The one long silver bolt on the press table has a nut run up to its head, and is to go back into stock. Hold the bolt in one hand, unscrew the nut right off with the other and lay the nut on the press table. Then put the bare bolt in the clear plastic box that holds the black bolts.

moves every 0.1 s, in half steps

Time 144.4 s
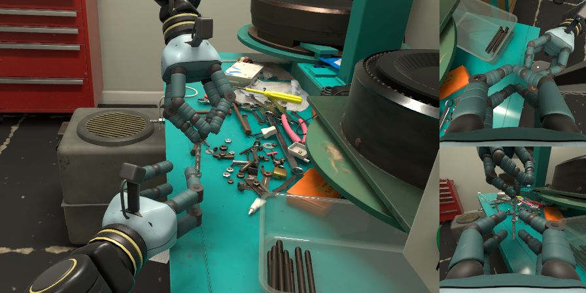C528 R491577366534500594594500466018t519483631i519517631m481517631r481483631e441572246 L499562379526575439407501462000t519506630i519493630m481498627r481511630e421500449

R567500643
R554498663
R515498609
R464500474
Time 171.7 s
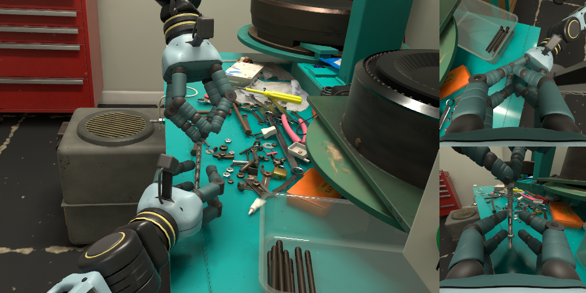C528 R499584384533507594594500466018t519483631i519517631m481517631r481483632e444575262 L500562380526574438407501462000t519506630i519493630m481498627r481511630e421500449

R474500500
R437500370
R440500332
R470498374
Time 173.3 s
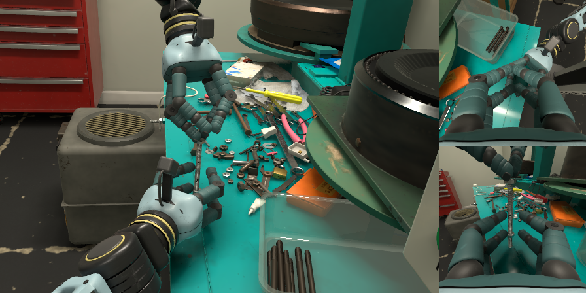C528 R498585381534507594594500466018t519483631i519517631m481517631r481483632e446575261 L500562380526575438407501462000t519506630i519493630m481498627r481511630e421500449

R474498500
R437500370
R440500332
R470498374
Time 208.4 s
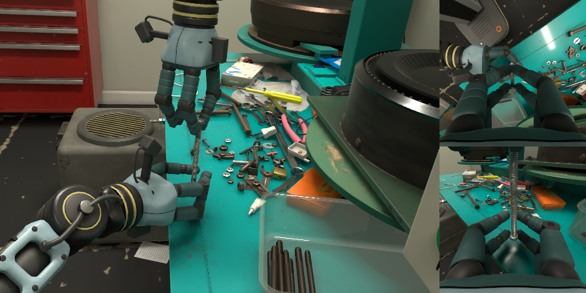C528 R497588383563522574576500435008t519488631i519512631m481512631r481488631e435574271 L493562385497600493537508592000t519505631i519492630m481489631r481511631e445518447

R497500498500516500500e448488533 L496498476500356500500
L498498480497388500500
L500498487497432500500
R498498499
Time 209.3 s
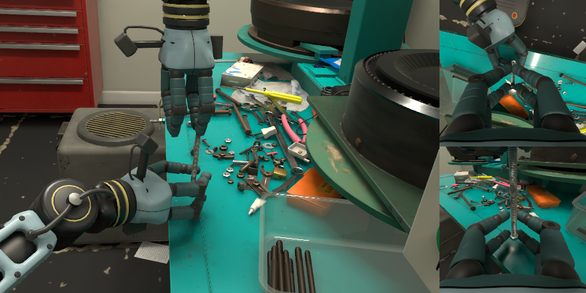C528 R497588383568523570571500430008t519488631i519512631m481512631r481488631e429573275 L492562382502600492469509595000t519505631i519492631m481489631r481510631e445517447

Rt500493500i500507500m500507500r500493500
hold
hold
hold
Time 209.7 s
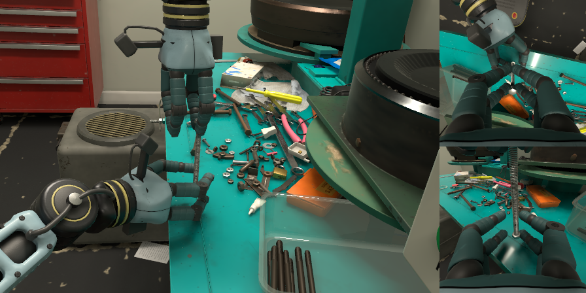C528 R497588383568523570571500430020t519482631i519518631m481518631r481482631e429573275 L492562382502600492469509595000t519505631i519492631m481489631r481510631e445517447

hold
hold
R500502497501498498500 L498504506504546498500
R500506497501494498500 L497510513507594498500
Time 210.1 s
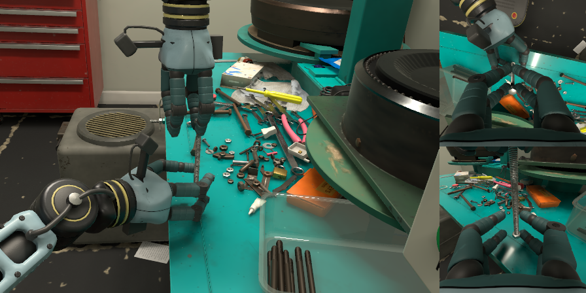C528 R497588383568522570572500430021t519481631i519519631m481519631r481482631e429573275 L492562382502600492473508596000t519505631i519492631m481489631r481510631e445517447

R500508497500490500500 L501514518508634496500
R500510497500488500500 L505516519509650495500
R500510497500488500500 L508516519508654493500
R500510497500488500500 L512516517506656492500
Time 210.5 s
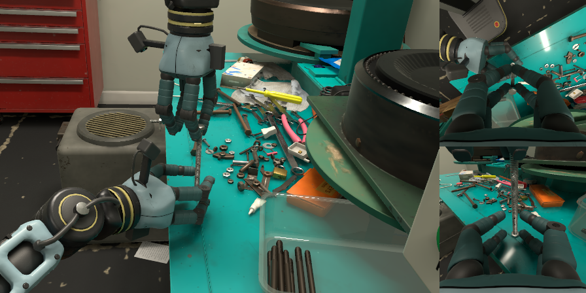C528 R497589383564522573575500434021t519481631i519519631m481519631r481482631e432574272 L493565386500600495546504589000t519505631i519492631m481489631r481510631e445518447

R500508497500488500500 L514512514503656493500
R500504497500488500500 L520506511502656494500
R500500497500486500500 L522502505501656496500
R500498497500486500500 L523498500501658498500e523500493
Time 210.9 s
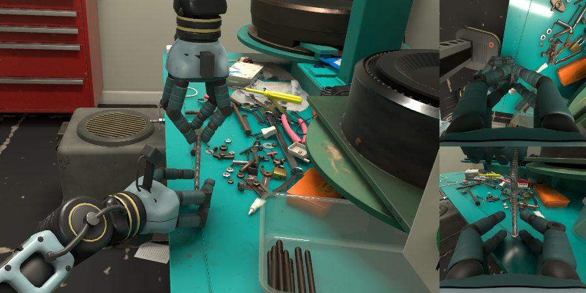C528 R497591383559522577579500439021t519481631i519519631m481519631r481482631e437574269 L496566388500600497597501524000t519505631i519492631m481489631r481510631e446518446

R498498499500486500500 L522498495501658498500
R500500497500488500500 L522498492501658498500
R498500499500488500500 L520498485501656498500
R500498497500488500500 L518498481501656498500
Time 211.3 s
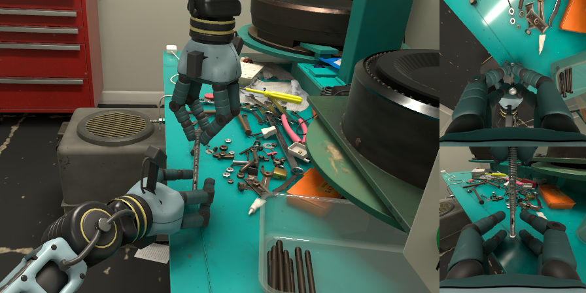C528 R497591383554522581583500445021t519481631i519519631m481519631r481482631e443575266 L500566387498600498582501443000t519505631i519492631m481489631r481510631e450519445

R500498497502488501500 L513498477501656498500
R500498497500486500500 L509498476500656500500
R500498497500486500500 L503498474500656500500
R500500497500486500500 L498498473500658500500
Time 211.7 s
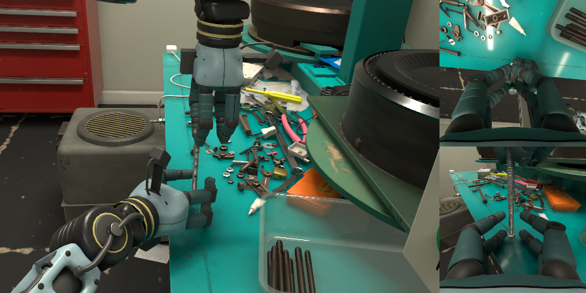C528 R497590383548522585587500451021t519481631i519519631m481519631r481482631e450574263 L502566384497600501511501401000t519505631i519492631m481489631r481510631e455520442

R498500499500488500500 L493498474501658498500
R500500497500488500500 L487498474501658498500
R498498499500488500500 L482498478500656500500i500504499
R500498497501488498500 L479498481500656500500e502490501
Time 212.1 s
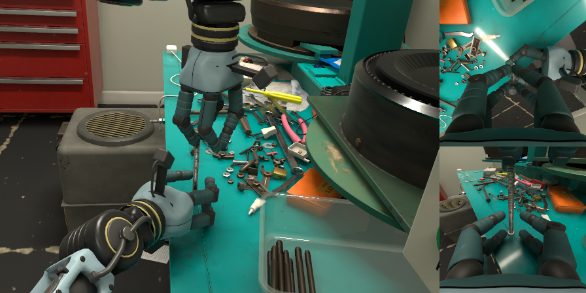C528 R497591383543523587590500456021t519481631i519519631m481519631r481482631e455573261 L501566381499600503440502420000t519505631i519492631m481489631r481510631e458521441

R500498497501488498500 L477500487500656500500
R500500497500486500500 L475500490500656500500i500504498
R500498497500486500500 L474500497502656501500
R501498498500488500500 L474498500502648501500
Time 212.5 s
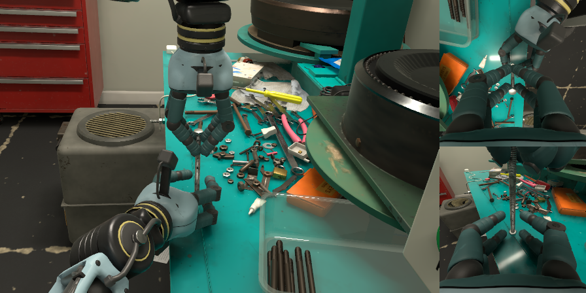C528 R497590384536522591593500463021t519481631i519519631m481519631r481482631e461572259 L497566379502600502400502502000t519505631i519492631m481489631r481510631e456519442

R501500498500492500500 L480498502500610500500
L487498500500564500500
L493498499
hold
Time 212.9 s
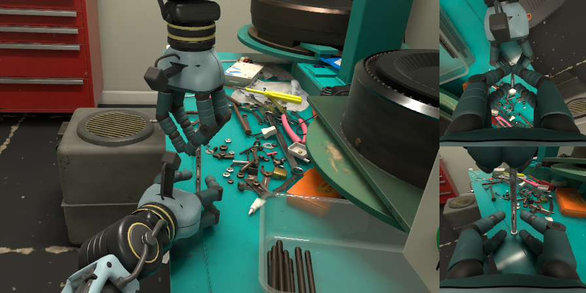C528 R497591384533522592594500466021t519481631i519519631m481519631r481482631e465571258 L495566379503600501412502548000t519505631i519492630m481489631r481510631e454518443

hold
hold
hold
hold
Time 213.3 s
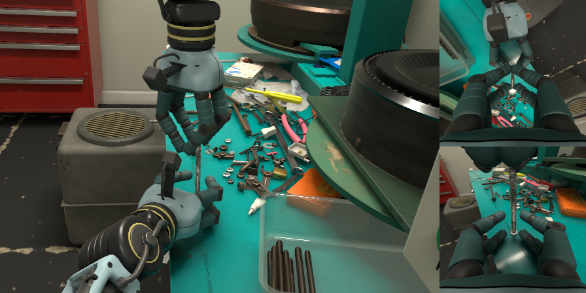C528 R497591384533522592594500467021t519481631i519519631m481519631r481482631e465571258 L495566379502600501413501549000t519505631i519492630m481489631r481510631e454518443

hold
Li500503499
hold
hold
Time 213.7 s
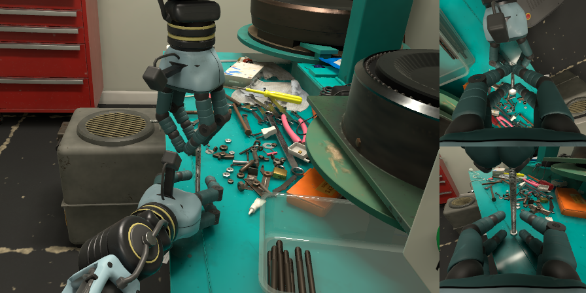C528 R497591384533522592594500466021t519481631i519519631m481519631r481482631e465571258 L495566380502600501413501549000t519505631i519492631m481489631r481510631e454518443

L500498497499500502500
L498498499498500503500
L498498499496500505500
L498498499
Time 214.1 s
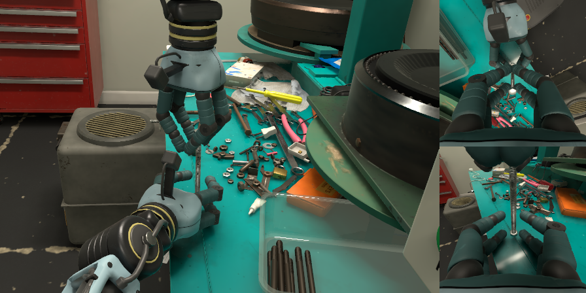C528 R497591384533522592594500466021t519481631i519519631m481519631r481482631e465571258 L495566380501600500413501549000t519505631i519492631m481489631r481510631e454518444

hold
hold
R498498496t500501500i500499500
Rt500505500i500496500m500496500r500504500
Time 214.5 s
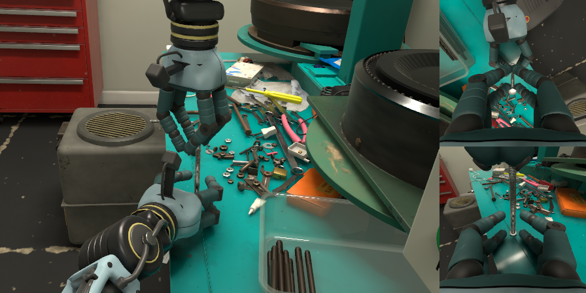C528 R497591384533522592594500466021t519481631i519519631m481519631r481482631e465571258 L495566380500600499413500549000t519505631i519492631m481489631r481510631e454518444

hold
R498498499t500505500i500496500r500504500
Rt500504500i500496500m500496500r500504500
Rt500501500i500499500m500499500r500501500
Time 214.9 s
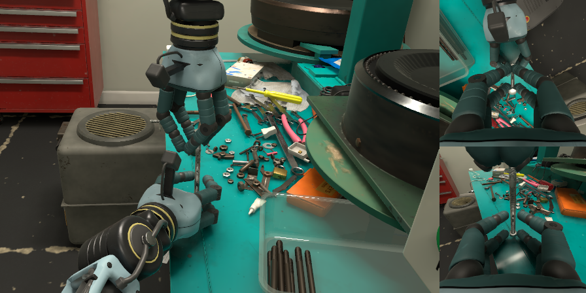C528 R497591383533522592594500466011t519487631i519514631m481515631r481486631e465571258 L495566380500600499413500549000t519505631i519492631m481489631r481510631e454518444

Rt500504498i500494498m500494498r500506498
Rt500507497i500489496m500489496r500511496
Rt500510495i500485493m500485493r500516493
Rt500508497i500488495
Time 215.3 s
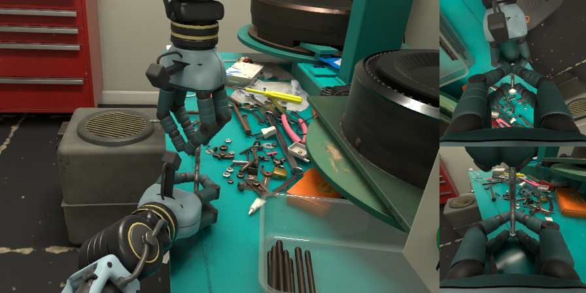C528 R497591383533522592594500466000t519492629i519508629m481512630r481488630e465571258 L495566380500600499413500549000t519505631i519492631m481489631r481510631e454518444

Rt500505498i500491496m500486494
hold
hold
Ri500492496 L502498497500470500500
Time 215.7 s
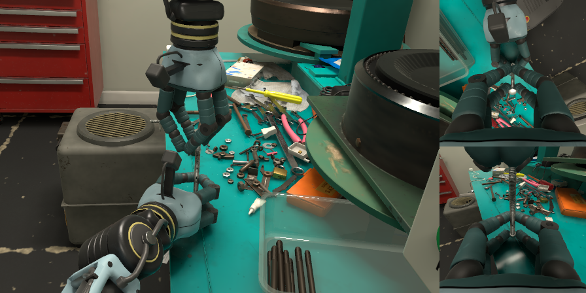C528 R497591384533522592594500466000t519493629i519507629m481512630r481488630e465571258 L495566380500600499412500548000t519505631i519492631m481489631r481510631e454518444

R497498498500504500500 L509498495500424500500
R497498498500508500500i500493497 L518498494500382500500
R497498498500512500500 L521498496498358499500
R497500498501512498500 L523498500498348499500
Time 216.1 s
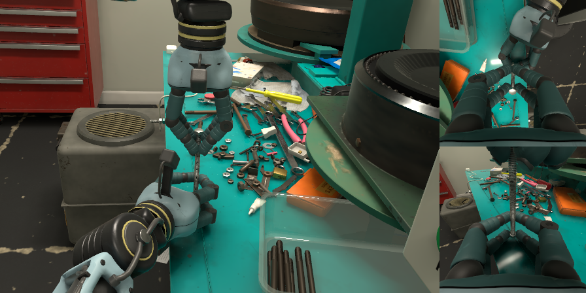C528 R497590384536523590593500463000t519494629i519507629m481512630r481488630e462572259 L498566379500600499400500490000t519505631i519492631m481490631r481510631e455519443

R497500498501512498500t500503499m500488495r500513495 L521500506500346500500e507498498
R497500498501512498500i500494497r500512495 L518500512500344500500e505496497
R497500498502512501500t500502499i500495498m500489496 L516498515500344500500e500496500
R498498499502512501500t500501499i500496498m500490496r500511495 L512498517500344500500
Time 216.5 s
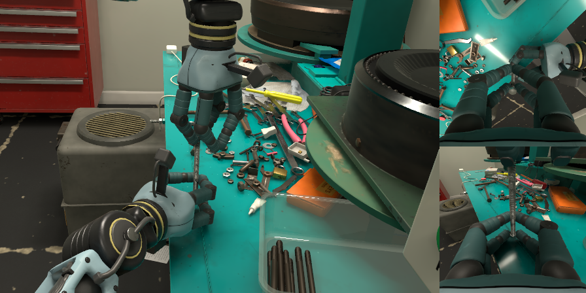C528 R497591384541523588591500458000t519494629i519506629m481512630r481488630e456573261 L500566381500600500433500426000t519505631i519492631m481490631r481510631e456519442

R497498498500512500500t500501500i500497499r500510496 L507498521500344500500
R497498498501512498500i500498498m500491496 L503498522500344500500
R497498498501512498500i500497498m500489495r500511495 L497498523500342500500
R497500498501512498500m500490496r500510496 L494498521500342500500
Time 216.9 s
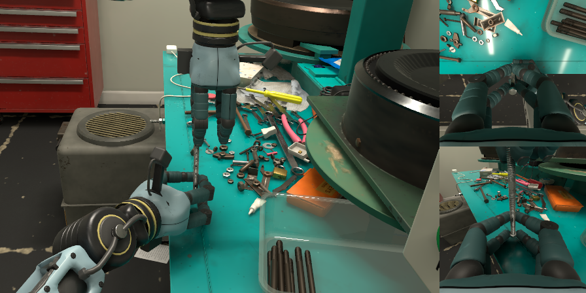C528 R497591383547522585587500451000t519493629i519507629m481513630r481488630e450575263 L501566385500600500522500403000t519505631i519492631m481490631r481510631e454519443

R498500499501512498500t500501500i500497499m500491497r500509497 L489498520500344500500
R498500499500512500500i500498499m500492497r500508497 L483498518500344500500
R498500496500512500500t500500499i500499499 L479498514500344500500
R497498498500512500500t500499500m500493498r500507498 L477498510502344501500
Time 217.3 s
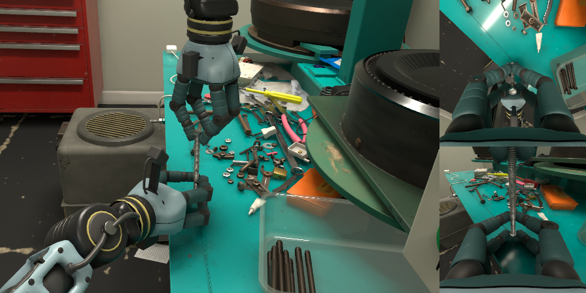C528 R497591384553523582584500446000t519493629i519508629m481513630r481488630e444575266 L499566388501600500588499452000t519505631i519492631m481490631r481510631e450519445

R497500498500512500500t500499500i500501500m500494498r500506498 L476498504500344500500
R498500499500512500500t500501500i500498499m500491497r500509497 L476498498499344502500
R498500499500512500500t500504498i500494497m500489495r500511495e465494521 L474498494500342500500
R498500499501512498500i500493497 L476498488499342502500
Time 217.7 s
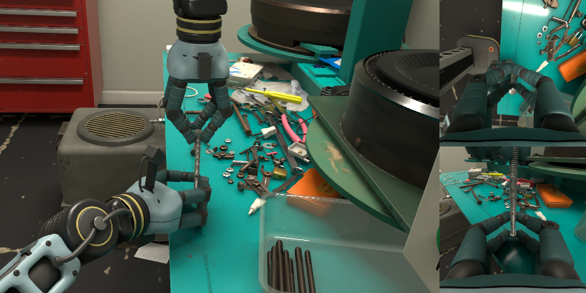C528 R497591383558523578581500441000t519493629i519508629m481512630r481488630e438575269 L495566388500600500594500535000t519505631i519492631m481490631r481510631e447519446

R497500498501512498500m500489496 L478498485499342502500
R497500498503512500500t500502499i500495498 L482498481499344502500
R497498498500512500500t500502499i500494497m500488495r500512495 L485498478500344500500e510500497
R497498498500512500500m500487495 L492498475500344500500e514504496
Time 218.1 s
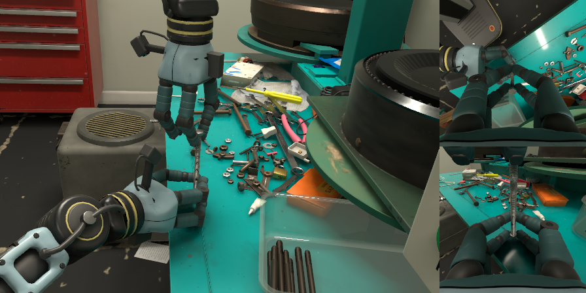C528 R497591384563522575577500436000t519494628i519507629m481513630r481489630e432574272 L493566385500600500536500593000t519505631i519492631m481489631r481510631e447519446

R497498498500512500500i500494497 L496498473500342500500
L497498478497372500500
L498498486498418499500
Li500504498
